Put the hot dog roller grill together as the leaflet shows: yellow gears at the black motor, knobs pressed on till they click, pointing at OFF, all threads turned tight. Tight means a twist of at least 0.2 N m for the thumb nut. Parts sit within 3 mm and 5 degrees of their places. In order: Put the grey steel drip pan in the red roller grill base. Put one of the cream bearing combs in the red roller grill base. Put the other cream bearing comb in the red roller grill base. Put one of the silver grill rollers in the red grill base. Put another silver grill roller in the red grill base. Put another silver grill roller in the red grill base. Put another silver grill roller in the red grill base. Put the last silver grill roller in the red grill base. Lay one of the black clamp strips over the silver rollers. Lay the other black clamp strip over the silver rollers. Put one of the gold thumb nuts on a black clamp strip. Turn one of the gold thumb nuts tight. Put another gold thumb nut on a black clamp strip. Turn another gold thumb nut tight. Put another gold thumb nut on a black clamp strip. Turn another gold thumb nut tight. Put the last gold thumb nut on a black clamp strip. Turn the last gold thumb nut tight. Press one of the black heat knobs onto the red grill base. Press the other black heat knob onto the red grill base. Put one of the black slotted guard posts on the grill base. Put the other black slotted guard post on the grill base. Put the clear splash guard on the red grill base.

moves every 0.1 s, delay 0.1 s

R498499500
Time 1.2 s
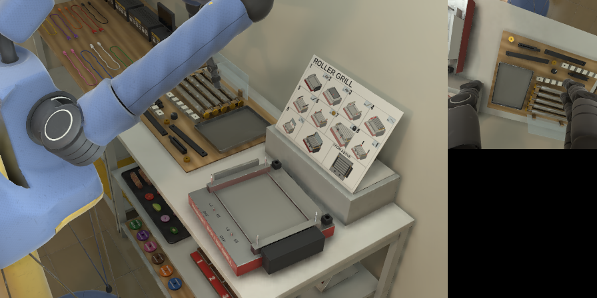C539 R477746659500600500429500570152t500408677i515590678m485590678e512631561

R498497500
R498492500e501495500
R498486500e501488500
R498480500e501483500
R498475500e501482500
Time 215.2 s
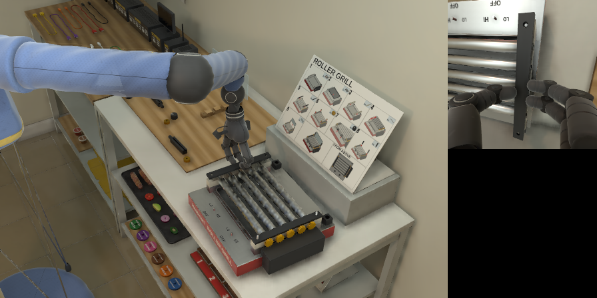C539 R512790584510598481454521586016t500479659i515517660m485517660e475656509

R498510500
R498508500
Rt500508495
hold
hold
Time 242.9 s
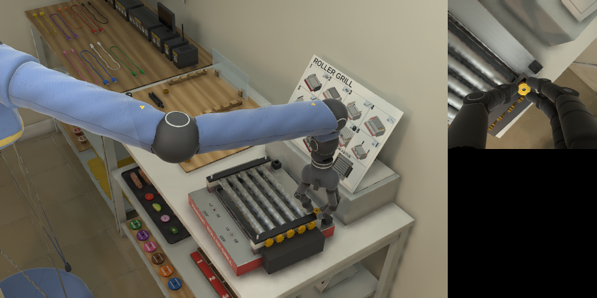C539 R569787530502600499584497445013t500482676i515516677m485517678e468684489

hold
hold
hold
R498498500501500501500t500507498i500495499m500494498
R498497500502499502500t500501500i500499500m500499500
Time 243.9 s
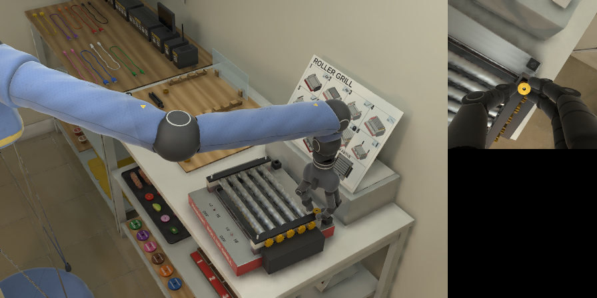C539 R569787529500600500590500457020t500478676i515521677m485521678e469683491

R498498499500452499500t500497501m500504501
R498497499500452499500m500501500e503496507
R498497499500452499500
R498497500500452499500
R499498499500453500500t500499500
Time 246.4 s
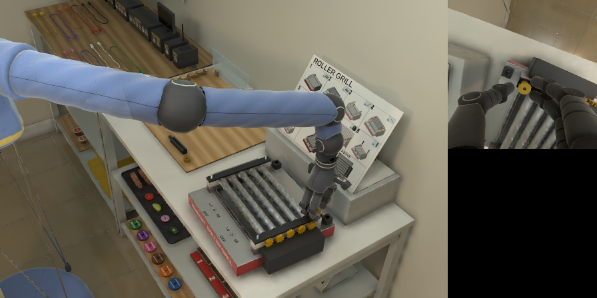C539 R570787530500600500447500415029t500473677i515525678m485525678e471664494

R496497501500448499500
R497497501500448499500
R496498499499451500500
R497498500500468500500
R498498500500488500500
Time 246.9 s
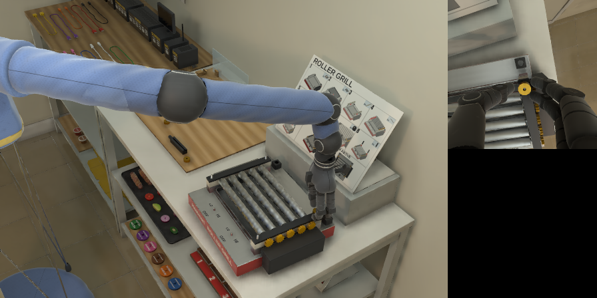C539 R569787530500600500536500407029t500473677i515525678m485525678e472659496

hold
hold
R498498500499501499500t500503500i500498500m500497500
R498498501497501498500t500505500i500491500m500495500
Rt500505500i500495500m500495500
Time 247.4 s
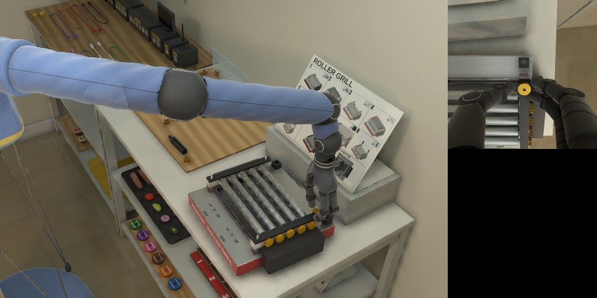C539 R569787530501600499540499408027t500475677i515524678m485524678e472658496

R497498501499501500500t500505500i500496500m500495500
R497498500500504500500t500505500i500496500m500499500
R498498500500510500500t500504498i500496499m500496498
R499498500500527500500t500510495i500491497m500490496
R499498501500544500500t500515493i500489495m500486495
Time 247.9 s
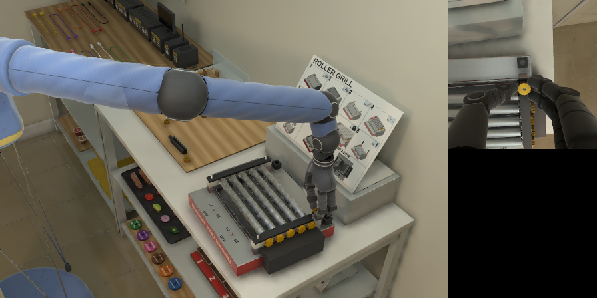C539 R569787530501600497528497404016t500481676i515518678m485520678e472660496

R499498501500551500500i500488495
R499497500500552501500t500516493i500488495m500485495
R499497500500553501500t500517493i500487496m500485495
R499497500500553500500e503513513
R498497500500552500500
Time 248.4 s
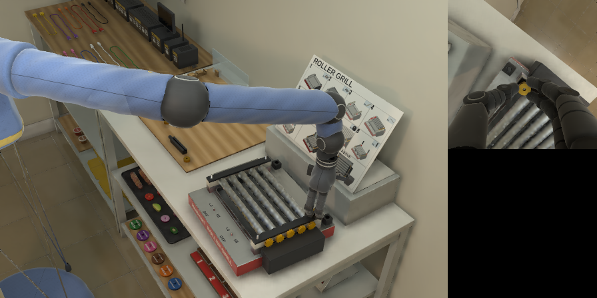C539 R570787530498600498437497422012t500482675i515516677m485519677e473666498

R498498499500552500500t500516493i500488495m500486495
R498498499500552500500t500515493m500487495
R498498500500551500500t500514494i500489496m500488496
R497498500500550500500i500490497
R497498500500550500500t500513495m500489496
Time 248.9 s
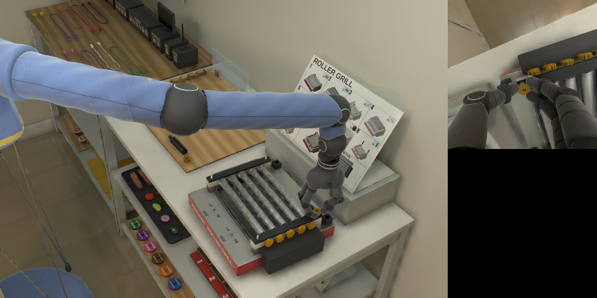C539 R570787529497600500400497508013t500482675i515516677m485518678e472671496

R497498500501550500500
R497498500501549500500e502509503
R497498500500548500500t500512495i500491496m500490496
R497498501500547500500
R497498501501547500500
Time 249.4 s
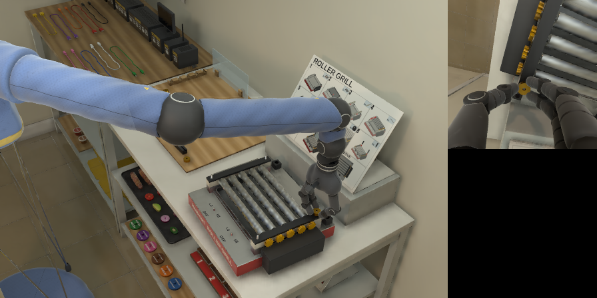C539 R570787528499600502446498584013t500482676i515516677m485518678e470675492

R497498501501548500500i500492497
R497498501500548501500
R497498501500548501500
R498498502500548500500e501506504
R497498501500548500500
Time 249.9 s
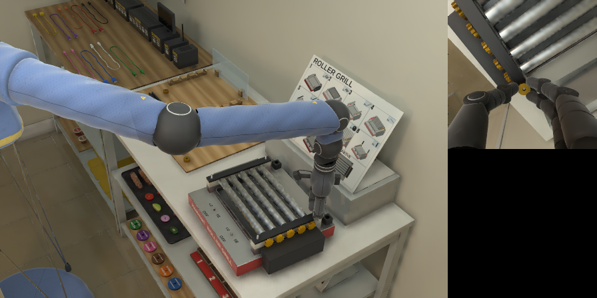C539 R569787528501600502533497594013t500482676i515516677m485518677e468678489

R498498501501548500500t500513494i500491496
R498498501501548500500
R498498502500547500500
R498498502500547500500t500515494i500489496m500488496
R498498502500548500500t500516494
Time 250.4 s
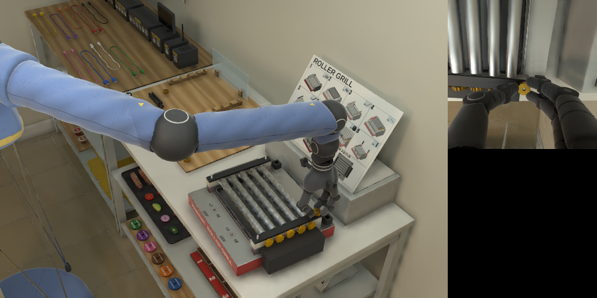C539 R569787529503600501594497533013t500482675i515516677m485518677e467682487

R498498501500548500500t500516493m500487495e502505509
R499498501500548500500
R499498501500548500500t500516494
R499498501500547500500t500515494m500488496
R498498501500532500500
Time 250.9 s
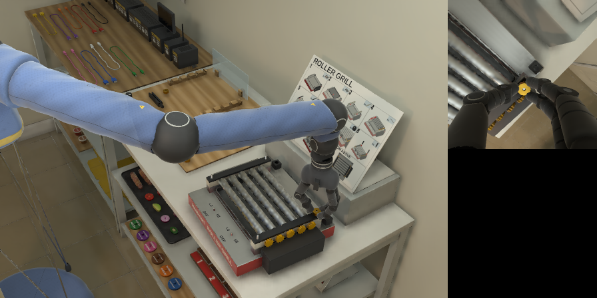C539 R569787530503600498584497446012t500482675i515516677m485518677e468684490

hold
R497498500500502500500t500513494i500491496m500489496
Rm500490496
Rt500512496i500491497m500491497
R498497499501499501500t500505499i500496499m500496499
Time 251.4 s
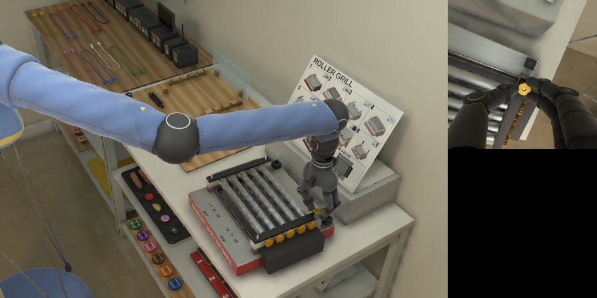C539 R569787530502600498572497431013t500482675i515516677m485518677e468685490

R498497499502499502500t500499500i500500501m500501500
R498497499501495501500t500498500i500501500m500502500
R498497500500489500500t500497500i500503500m500503500
R497498500500475500500t500497500i500504500m500504500
R497498499500460500500t500497500i500504500
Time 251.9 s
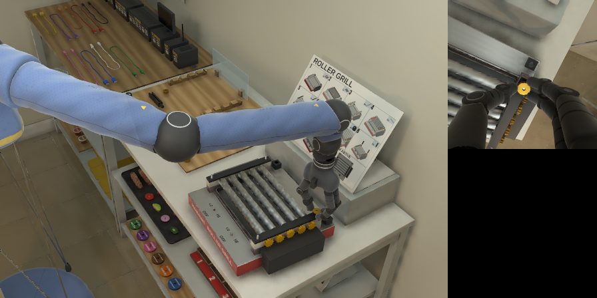C539 R569787530500600500581499441018t500479676i515519678m485521678e468684491

R498497499500453500500e504493509
R498497499500452500500i500502500
R498497500500452499500t500498500i500502500m500501500
R498498500500453499500i500503500m500501500
R498498499500453500500m500501500
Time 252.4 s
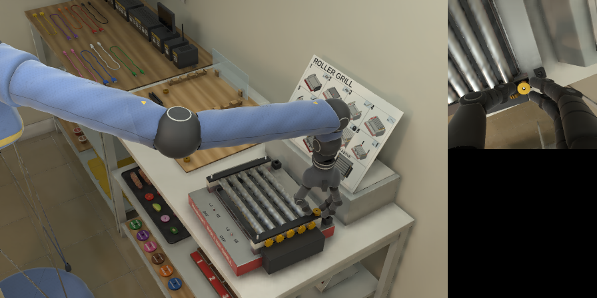C539 R569787529501600500597500524025t500475676i515523678m485524678e469681490

R499498499500453500500t500499500m500501500
R499498500500452500500
R499498500500452500500
R499497500500453499500
R499497500500453499500e504494509
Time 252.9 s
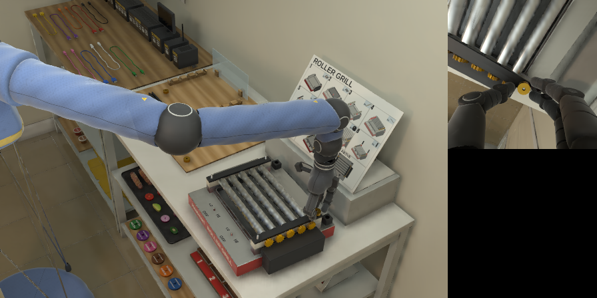C539 R569787528500600500541500591028t500474676i515525678m485525678e469678491

R499498500500452499500
R500497501500452499500
R499498500500452500500
R499498501500451500500
R499498501500450499500
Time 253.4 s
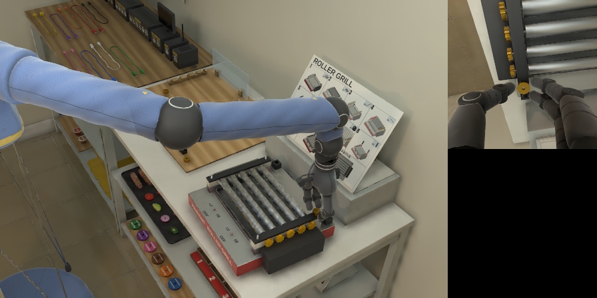C539 R570787528500600501454499589028t500474676i515525678m485525678e470675492

R499498501499450499500
R499497501500451499500e505495512
R498497502500451499500
R498497501500451499500
R498498501500450500500
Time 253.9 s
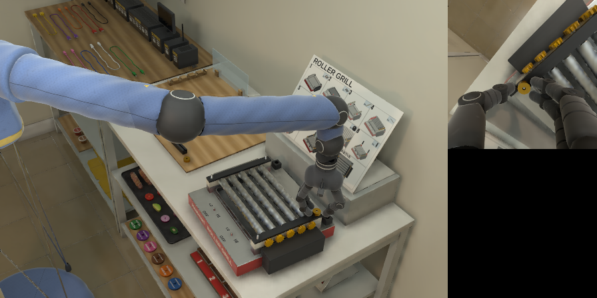C539 R570787529500600500401500515028t500474676i515525678m485525678e471671493

R498498502500450500500
R498498502500450499500e504494511
R497498502500451499500
R496497502500451499500
R497498501500450499500
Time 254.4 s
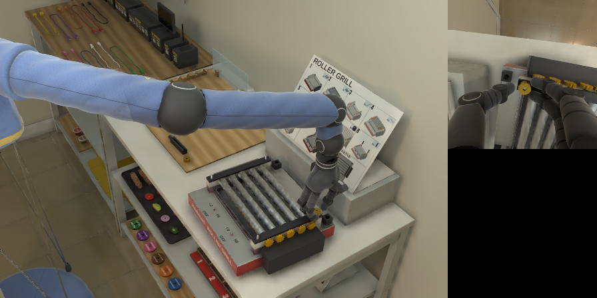C539 R570787530500600500429500429028t500474676i515525678m485525678e471666494

R497498500500449499500
R497497501500449500500
R496497501500448500500
R496498501500449499500e503492510
R497498499500464499500
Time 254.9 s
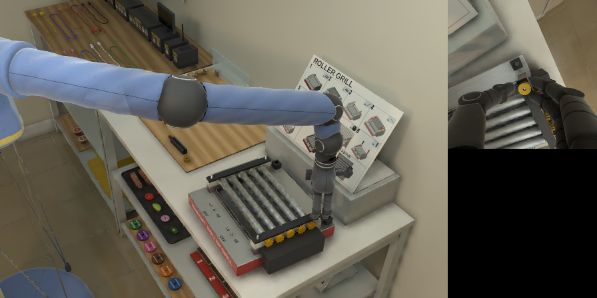C539 R569787530500600500519500402028t500474676i515525678m485525678e472661495

R498497500500485500500
R497499500500497500500
hold
Rt500501500i500499500m500499500
R498498500499500499500t500504500i500496500m500495500
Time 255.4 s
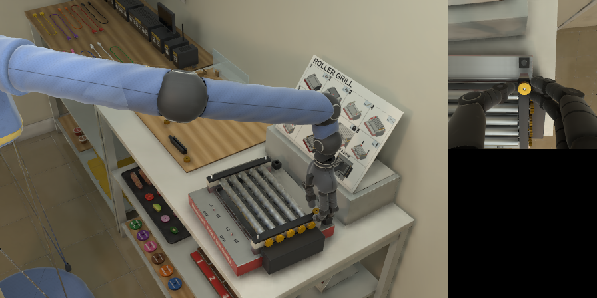C539 R569787530500600500541500409028t500474676i515525678m485525678e472659495

R498498501497500499500
R498498501497501499500t500504500i500496500m500495500
Rt500504500i500496500m500499500
R498498500500503500500t500504501i500496501m500500499
R498498500500507500500t500499500i500501500m500499499
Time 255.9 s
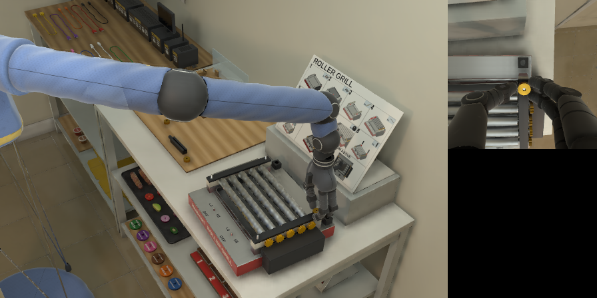C539 R569787530501600497539497408018t500480676i515520678m485521678e472659496

R498498500500522500500t500505498i500496498m500493498
R499498500500540500500t500509496i500493497m500490498
R499498500500550500500t500510496i500492497m500490497
R499498500500552500500t500511495i500492497m500490496
R499498500500552500500t500513495i500490497m500488496
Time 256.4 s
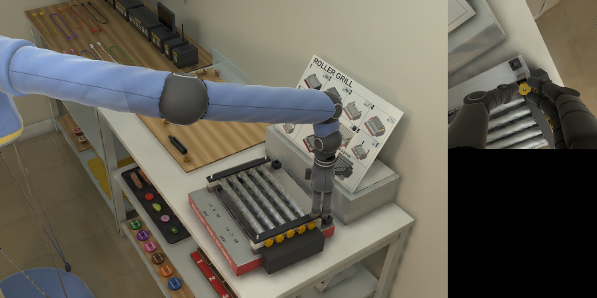C539 R570787530500600497478497402013t500482675i515517677m485519677e472664497

R499498500500552501500t500514494i500489496m500488496
R499498500500552501500t500515494m500487496
R498498500500552500500i500488496m500486496
R498498499500552500500i500489496m500487496e501511509
R497498499500551500500
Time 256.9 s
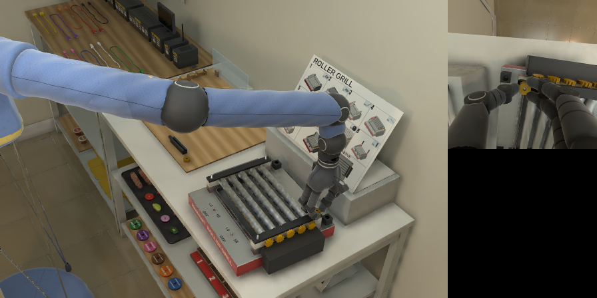C539 R570787529497600499407497464012t500483675i515516677m485517678e472670498

R498498500500550500500t500513495i500490497m500489496
R497498500500550500500i500491497
R497498500500550500500t500512495i500492497m500490496
R497499500500549500500t500512495
R497498500500548500500t500511495
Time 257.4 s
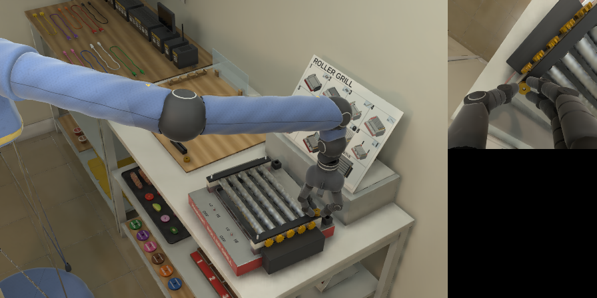C539 R570787528498600501417497555012t500482676i515516677m485517678e471674494

R497498500501548500500m500491497
R497498501501548500500
R497498500500548501500e500507505
R497499501500548501500
R497498501500548500500t500513495m500490496
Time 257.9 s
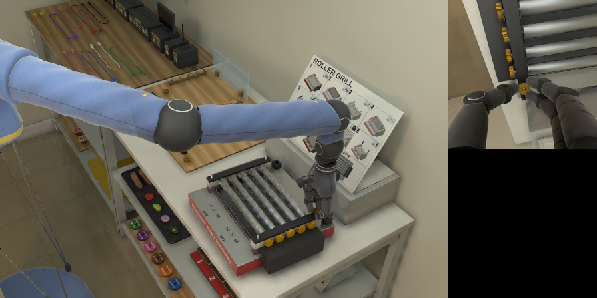C539 R569787528500600503492497600012t500482675i515516677m485517678e469677491

R497498501500548500500
R497499501501547500500
R497498502501547500500
R497499502500548500500e501506505
R498499502500548500500
